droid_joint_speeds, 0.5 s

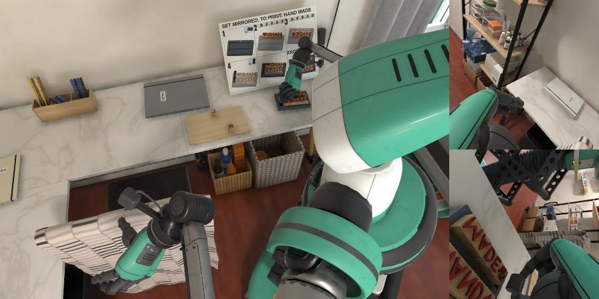R joints 4 59 11 76 108 -100 -152, 398 -454 58, 49 35 -80, -58 81 0, 10, tips 15 30 124, 15 64 125, 6 45 62, -10 42 56, -22 41 51. L joints 49 100 -16 144 -118 104 -13, 410 394 378, 80 6 -60, 23 -95 22, 96, tips 15 12 123, 21 -106 124, 4 -106 125, -13 -107 122, -28 -104 102. Torso joints 230. Base. Camera 91 424 981, 33 -47 -81, -86 -51 -5

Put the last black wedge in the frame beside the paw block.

[0.01, -0.03, -0.04, -0.06, -0.04, 0.01, -0.07, 1.00, 0.000, 0.000, 0.000, 0.000, 0.000, 0.000, 0.000, 0.000, 0.000, 0.000, 0.000, 0.000, 0.000, 0.000, 0.000, 0.00, 0.00, 0.00, 0.00, 0.00, 0.00, 0.00, 0.00, 0.000, 0.000, 0.000, 0.000, 0.000, 0.000, 0.000, 0.000, 0.000, 0.000, 0.000, 0.000, 0.000, 0.000, 0.000, 0.000, 0.000, 0.000, 0.000]
